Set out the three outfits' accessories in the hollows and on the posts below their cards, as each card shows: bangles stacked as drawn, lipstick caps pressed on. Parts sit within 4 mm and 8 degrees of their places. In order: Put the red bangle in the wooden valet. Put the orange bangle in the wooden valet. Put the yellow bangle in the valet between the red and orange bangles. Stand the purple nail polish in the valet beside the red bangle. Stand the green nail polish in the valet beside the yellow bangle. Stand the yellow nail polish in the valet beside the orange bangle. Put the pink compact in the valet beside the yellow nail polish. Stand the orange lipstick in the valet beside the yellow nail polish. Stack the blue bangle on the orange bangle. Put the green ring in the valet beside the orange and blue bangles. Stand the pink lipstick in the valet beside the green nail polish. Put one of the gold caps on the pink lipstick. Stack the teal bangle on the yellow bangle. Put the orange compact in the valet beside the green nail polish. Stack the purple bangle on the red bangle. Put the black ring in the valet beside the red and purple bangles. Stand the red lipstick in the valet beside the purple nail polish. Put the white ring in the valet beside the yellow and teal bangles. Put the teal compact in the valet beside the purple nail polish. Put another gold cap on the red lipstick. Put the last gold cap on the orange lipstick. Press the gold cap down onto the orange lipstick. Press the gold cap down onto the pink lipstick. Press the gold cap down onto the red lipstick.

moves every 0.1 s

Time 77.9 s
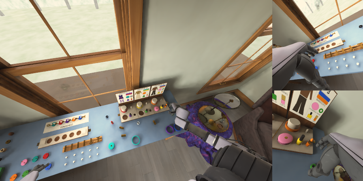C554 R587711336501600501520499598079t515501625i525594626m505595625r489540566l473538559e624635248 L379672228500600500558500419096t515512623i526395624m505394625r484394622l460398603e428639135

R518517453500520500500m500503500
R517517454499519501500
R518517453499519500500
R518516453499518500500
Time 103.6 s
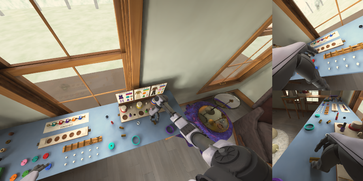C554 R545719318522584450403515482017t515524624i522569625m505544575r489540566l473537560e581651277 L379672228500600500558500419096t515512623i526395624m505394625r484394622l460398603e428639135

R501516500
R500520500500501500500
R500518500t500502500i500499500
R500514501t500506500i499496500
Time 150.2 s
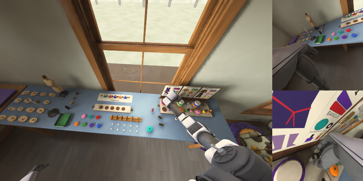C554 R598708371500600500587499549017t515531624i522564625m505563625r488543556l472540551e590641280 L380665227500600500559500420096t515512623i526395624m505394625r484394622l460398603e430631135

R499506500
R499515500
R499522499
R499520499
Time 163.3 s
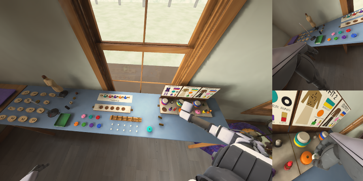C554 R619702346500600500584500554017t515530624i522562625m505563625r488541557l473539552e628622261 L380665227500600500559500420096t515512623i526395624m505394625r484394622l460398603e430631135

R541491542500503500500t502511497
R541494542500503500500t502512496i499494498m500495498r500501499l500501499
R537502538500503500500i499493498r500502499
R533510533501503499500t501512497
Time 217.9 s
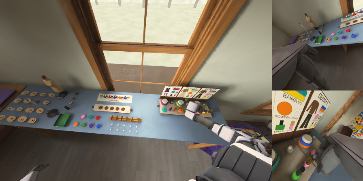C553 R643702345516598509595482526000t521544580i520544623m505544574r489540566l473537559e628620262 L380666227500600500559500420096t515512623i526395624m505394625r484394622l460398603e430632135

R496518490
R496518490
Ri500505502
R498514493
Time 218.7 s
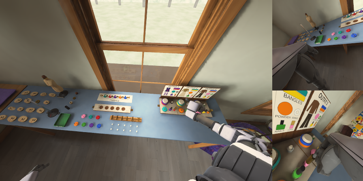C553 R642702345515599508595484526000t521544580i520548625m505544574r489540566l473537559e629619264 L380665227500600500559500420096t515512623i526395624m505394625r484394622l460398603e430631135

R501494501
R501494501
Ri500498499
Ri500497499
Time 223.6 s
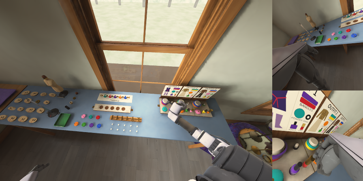C554 R600700349511599511581484557000t521544580i520547624m505544574r489540566l473537559e611638256 L380665227500600500559500420096t515512623i526395624m505394625r484394622l460398603e430631135

hold
R499497489499499501500
R498494476498498502500
R498492461496497503500i500499500
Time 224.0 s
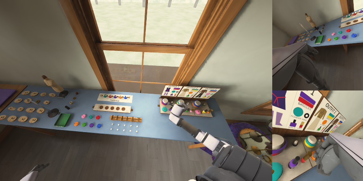C553 R600699342509599510580487559000t521544580i520548625m505544574r489540566l473537559e614637254 L380665227500600500559500420096t515512623i526395624m505394625r484394622l460398603e430631135

R498491453495497505500
R497489449495496505500
R497489447494496505500
R497491454495497504500
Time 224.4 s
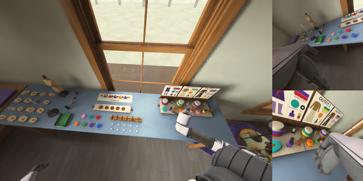C554 R599695323503600504577495563000t521544580i520546624m505544574r489540566l473537559e628625244 L380665227500600500559500420096t515512623i526395624m505394625r484394622l460398603e430631135

R497493465496498504500
R498496480
hold
hold
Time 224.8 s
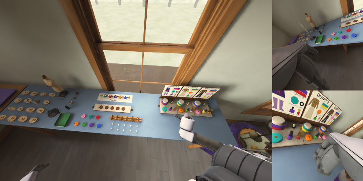C554 R598693314500600501576500565000t521544580i520546624m505544574r489540566l473537559e633618240 L380665227500600500559500420096t515512623i526395624m505394625r484394622l460398603e430631135

hold
Ri500502501
Rt500500508i501510503m500500504
Rt498492529i502527505m500503521
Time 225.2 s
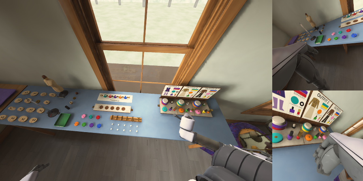C554 R598693314500600500576500565000t521544586i521553626m505543578r489540566l473537559e633618241 L380665227500600500559500420096t515512623i526395624m505394625r484394622l460398603e430631135

Rt496468542i504546502m500525542
Rt495451532i504544498m500549542
Rt496454513i503531495m500556526
Rm500535507
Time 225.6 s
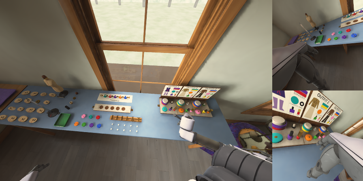C554 R598693314500600500576500565090t515494625i526603625m505596626r489540566l473537559e633618241 L380665227500600500559500420096t515512623i526395624m505394625r484394622l460398603e430631135

Rt499489498m500517500
hold
hold
hold
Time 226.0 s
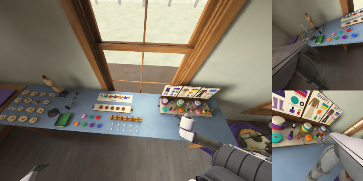C554 R598693314500600500576500565096t515488623i526605625m505606625r489540566l473537559e633618241 L380665227500600500559500420096t515512623i526395624m505394625r484394622l460398603e430631135

Rm500501500
hold
hold
hold
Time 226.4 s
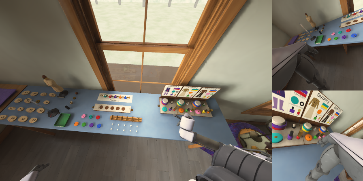C554 R598693314500600500576500565096t515488623i526605625m505606625r489540566l473537559e633618241 L380665227500600500559500420096t515512623i526395624m505394625r484394622l460398603e430631135

hold
hold
hold
hold
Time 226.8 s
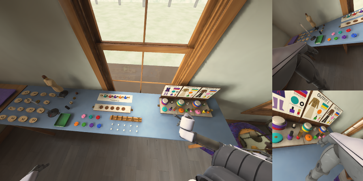C554 R598693314500600500576500565096t515488623i526605625m505606625r489540566l473537559e633618241 L380665227500600500559500420096t515512623i526395624m505394625r484394622l460398603e430631135

done
